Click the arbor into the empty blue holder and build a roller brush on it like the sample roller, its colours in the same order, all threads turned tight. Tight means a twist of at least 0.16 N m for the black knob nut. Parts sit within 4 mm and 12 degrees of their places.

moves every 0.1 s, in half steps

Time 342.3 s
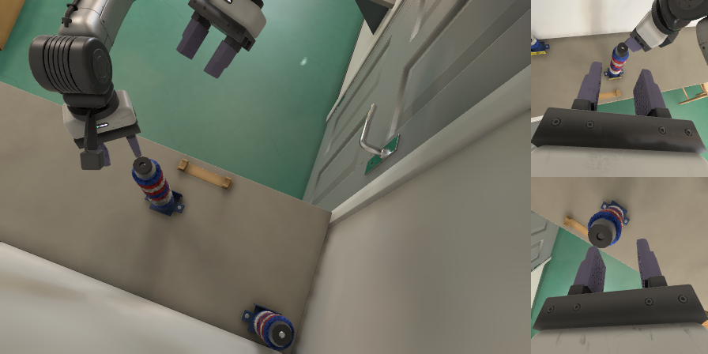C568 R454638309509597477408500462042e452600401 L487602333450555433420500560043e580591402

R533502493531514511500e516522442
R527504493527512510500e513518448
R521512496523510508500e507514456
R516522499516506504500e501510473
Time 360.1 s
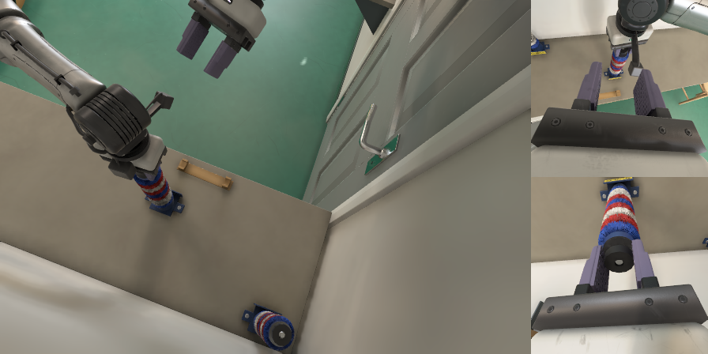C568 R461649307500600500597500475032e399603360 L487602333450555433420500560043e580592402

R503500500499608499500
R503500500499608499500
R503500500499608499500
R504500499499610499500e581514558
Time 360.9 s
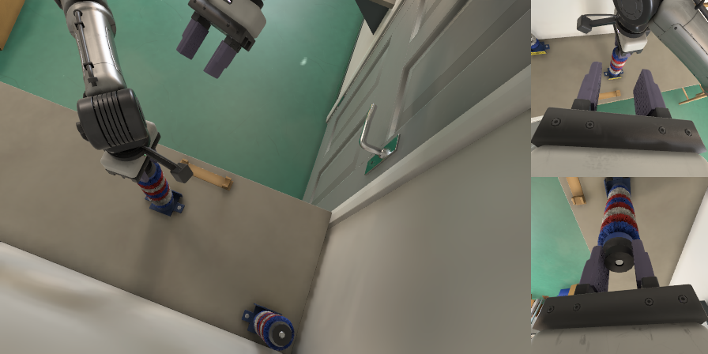C568 R461649308499600500464500407032e432608384 L487602333450555433420500560043e580592402

R503500497497608500511e605490531
R503500497497608500500
R503500497497600500500e600480516
R504500499499564501500
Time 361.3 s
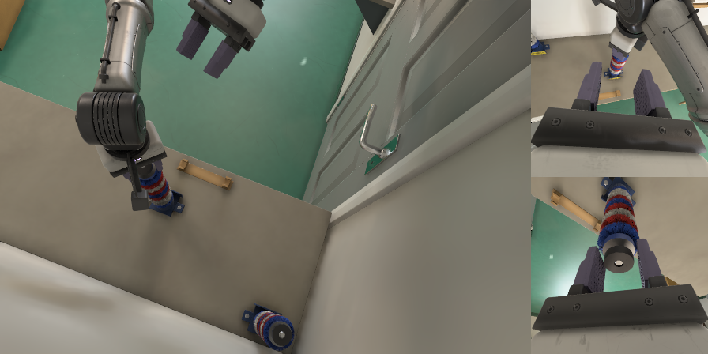C568 R461649308500600500409500459043e454605389 L487602333450555433420500560043e580592402

R501500499499524501500
hold
hold
hold
hold
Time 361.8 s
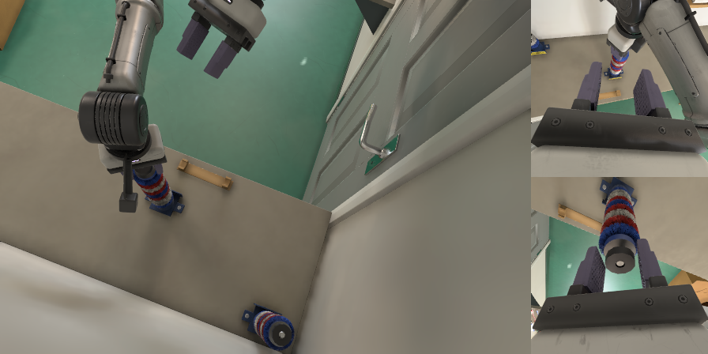C568 R461649308499600500405499469043e457604389 L487602333450555433420500560043e580592402

R500498497500498500492
R500498497500496500500
hold
hold
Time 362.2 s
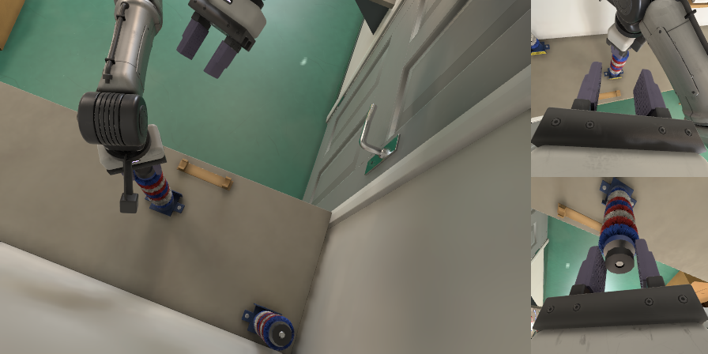C568 R461649307499600500406499467036e456604389 L487602333450555433420500560043e580592402

R500500500500500500492
R500500500500500500492
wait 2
R500500500500500500510
R500500500500498500500
hold
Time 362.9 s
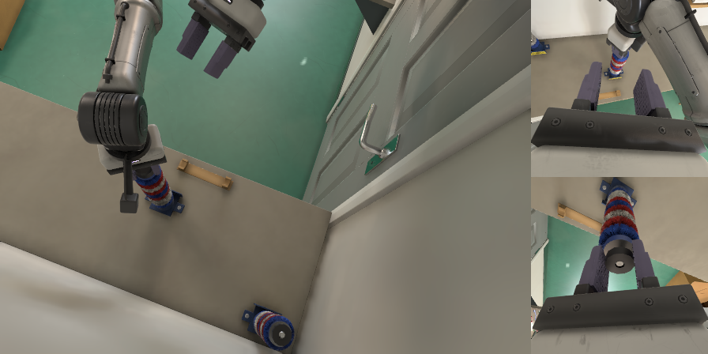C568 R461649307499600500406499467033e456604389 L487602333450555433420500560043e580592402

hold
hold
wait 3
R500500503500498500492
R500500503500496500500
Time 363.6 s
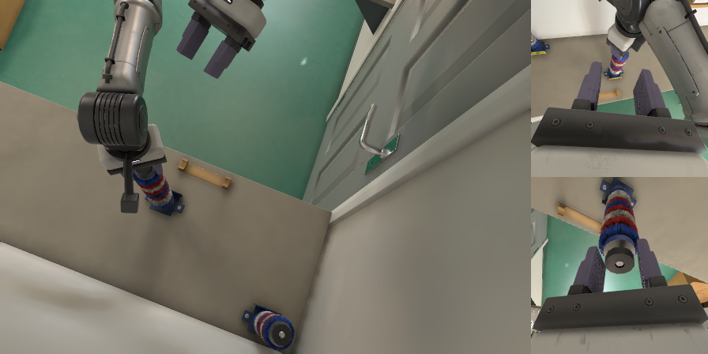C568 R461649307499600500406499466043e456604389 L487602333450555433420500560043e580592402

hold
hold
hold
R500500500500500500492
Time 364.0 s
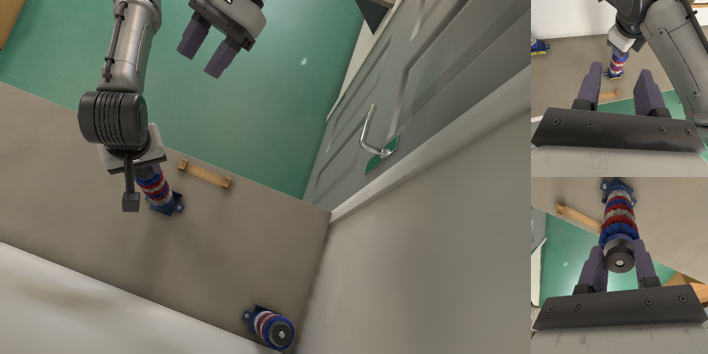C568 R461649307499600500406499465035e456604389 L487602333450555433420500560043e580592402

hold
hold
R500500500500500500510
R500500500500498500500
hold
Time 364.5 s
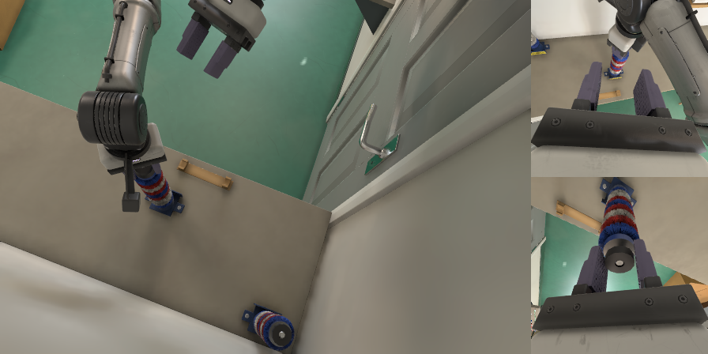C568 R461649307499600500407499464036e456604389 L487602333450555433420500560043e580592402

hold
hold
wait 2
R500500500501456499500e480504497
R500500500501412499500
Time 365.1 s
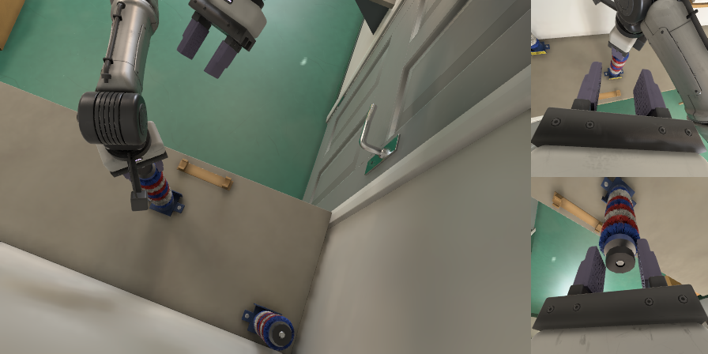C568 R461649307500600500416500445043e454605389 L487602333450555433420500560043e580591402

R499500499501392501500
R499500499501392501500
R500500500500392500500e395512469
R500500500501392499500
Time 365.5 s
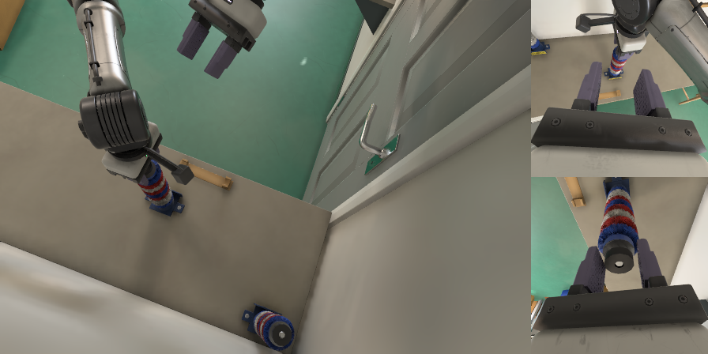C568 R461649307499600500481500402043e434608384 L487602333450555433420500560043e580591402

R499500501501392499500e387500446
R501500499501392499500
R497500500500392500500e405488439
R500500500501392499500
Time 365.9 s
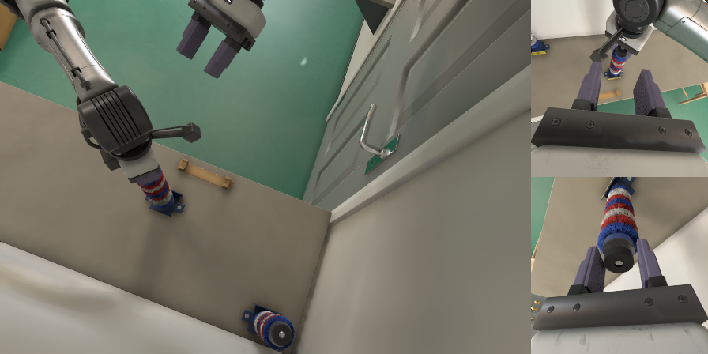C568 R461649308499600500556500417043e413607373 L487602333450555433420500560043e580592402

R500500500503394500500
R501500499501394501500
R501500499500392500500e439476434
R500498500501392499500
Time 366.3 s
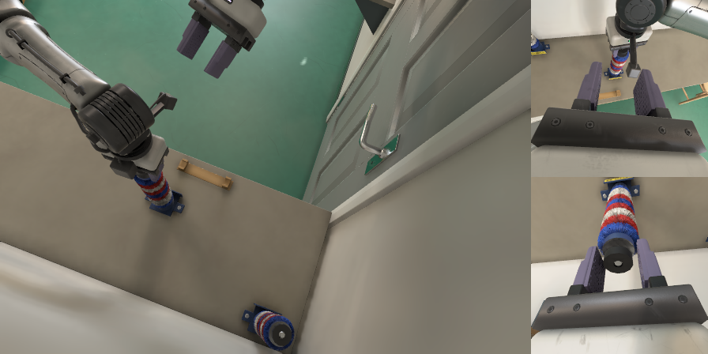C568 R461649307498600499598502482043e399603360 L487602333450555433420500560043e580591402

R499498499503392500500
R500500500503392500500
R500500500501392499500
R500500500501392499492
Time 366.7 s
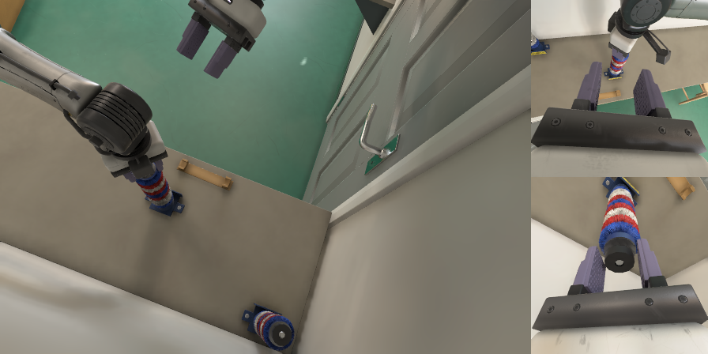C568 R461649308499600499582501557043e390597347 L487602333450555433420500560043e580591402

R501500499500392500500
R501500499501400501500
R499500501501436501500
R500500500
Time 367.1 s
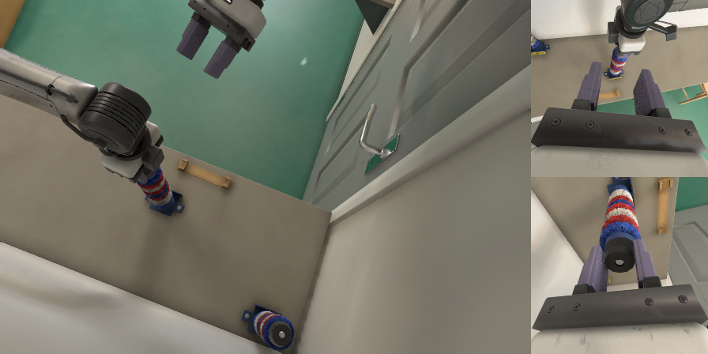C568 R461649307499600499538501592035e386592337 L487602333450555433420500560043e580591402

R500500500500496500492
hold
hold
hold
R501500499499546499492e506508517
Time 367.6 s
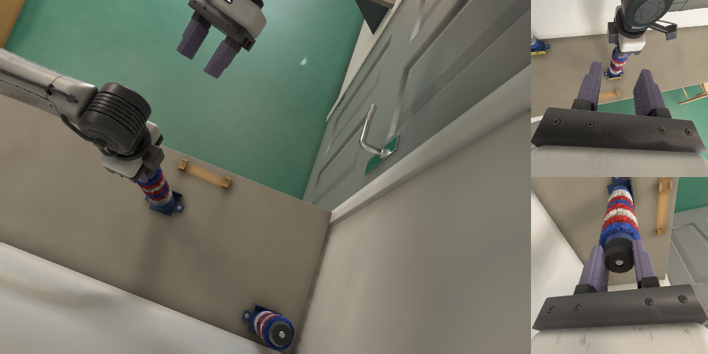C568 R461649308499600499539501592033e386592337 L487602333450555433420500560043e580591402

R501500499499590499500
R501500499499608499500
R501500499499608499500
R501500499499608499500
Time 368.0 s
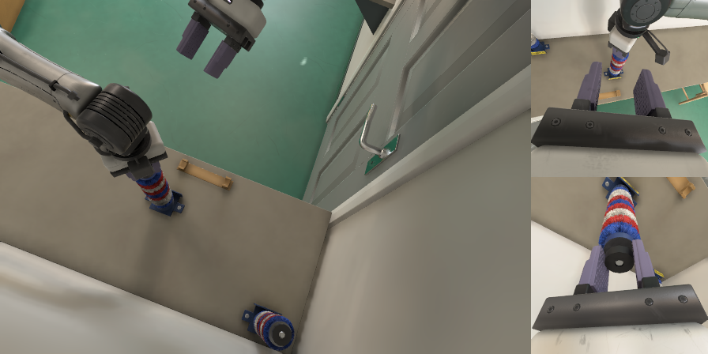C568 R461649308499600500593501538033e390597347 L487602333450555433420500560043e580591402

R501500499497608500500
R501500499497608500500
R501500499497608500500
R501500499497608500500e551524559
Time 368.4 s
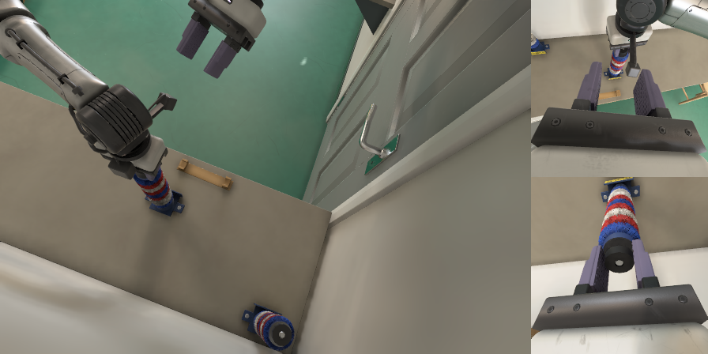C568 R461649308499600500595501470033e399603360 L487602333450555433420500560043e580591402

R501500499497608500500
R501500499497608500500
R501500499499608499500
R501500499499608499500e579510557
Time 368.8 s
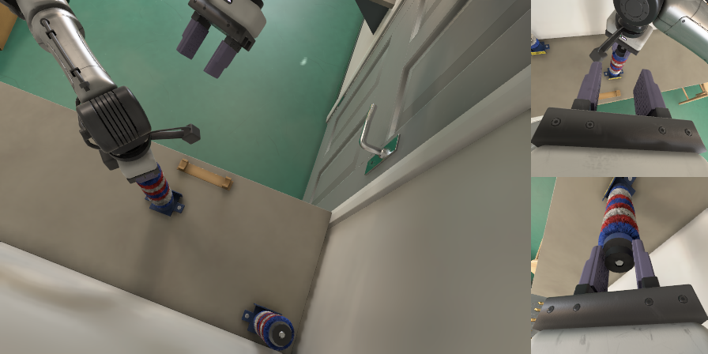C568 R461649308499600500537501407033e413607373 L487602333450555433420500560043e580592402

R501500499497608500500
R501500499497608500500e592504549
R501500499497610500500
R501500499497608500500e599494540
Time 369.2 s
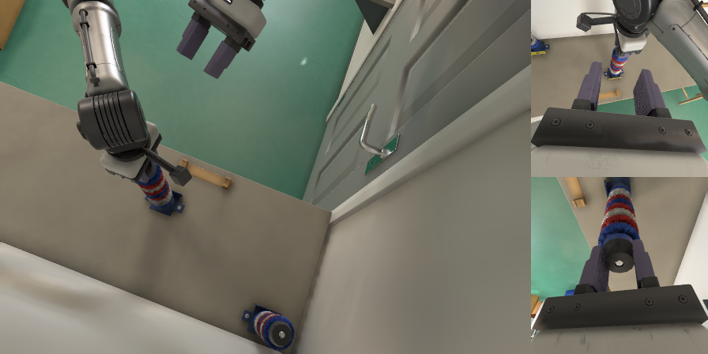C568 R461649308499600501468501405033e432608384 L487602333450555433420500560043e580592402

R501500499497608500510
R501500499497608500500e605484525
R501500499497600500500e585484517
R501500499499564501500
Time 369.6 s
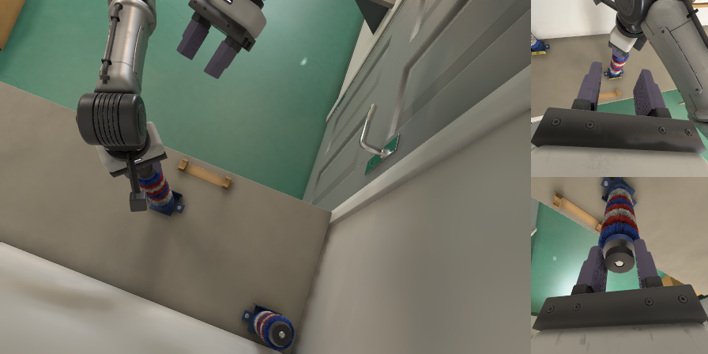C568 R461649308500600501411500454037e453605389 L487602333450555433420500560043e580591402

R500500500499524501500e511496503
hold
hold
hold
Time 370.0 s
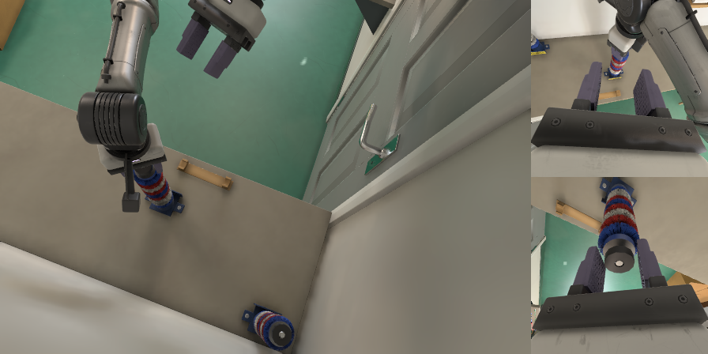C568 R461649308499600500407499464043e454604389 L487602333450555433420500560043e580591402

hold
hold
R501500499500456500500e484504499
R501500499500412500500
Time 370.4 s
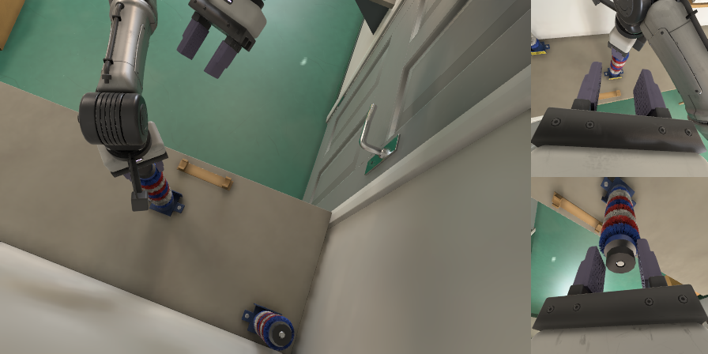C568 R461649307499600500416499445043e453605389 L487602333450555433420500560043e580591402

R499500499500392500500
R497498500500392500500
R500498500501392499500e397510468
R500500500501392499500
